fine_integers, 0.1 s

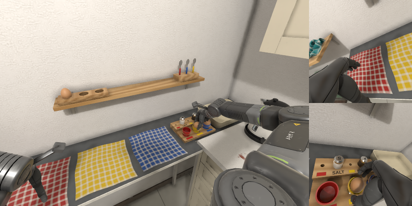R 293 -749 68, 18 10 -98, 52 -86 0, 58, tips 15 10 124, 24 83 126, 6 83 126, -10 40 62, -22 40 57. L 512 -17 136, 0 0 -100, -100 0 0, 96, tips 15 12 123, 21 -106 124, 4 -106 125, -13 -107 122, -28 -104 102. Base. Head -49 30. Camera 51 -72 600, 57 -65 -50, -75 -66 0
29334,-74852,6846,-29594,-8271,-3065,5789,1515,1020,12449,2385,8282,12554,591,8337,12567,-988,3961,6220,-2168,4025,5659,51174,-1661,13564,-22223,22197,37,9600,1502,1196,12309,2111,-10565,12424,398,-10618,12530,-1256,-10691,12154,-2814,-10439,10221,0,0,0,-8508,5193

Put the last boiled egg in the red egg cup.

29345,-74847,6857,-29594,-8273,-3069,5844,1530,938,12450,2382,8319,12554,586,8322,12560,-991,3972,6555,-2168,4025,5859,51175,-1661,13560,-22228,22200,25,9600,1501,1195,12310,2112,-10563,12425,398,-10616,12531,-1257,-10692,12153,-2814,-10437,10222,0,0,0,-8505,5194
